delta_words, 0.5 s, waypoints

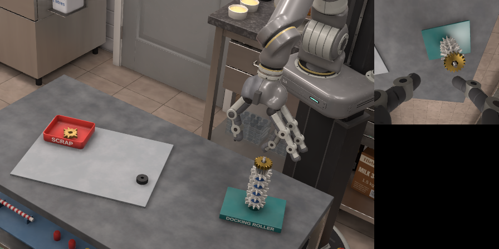R 258 912 1263, -8 99 -14, 88 0 -48, 52, tips 0 -39 176, 30 124 157, 0 37 178, -30 124 157. Camera 1154, 6 57 82, 100 -10 0

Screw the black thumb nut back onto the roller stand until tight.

R left 50 away 10 tipaway 0 close 13t500505500i500499501m500493499r500500501
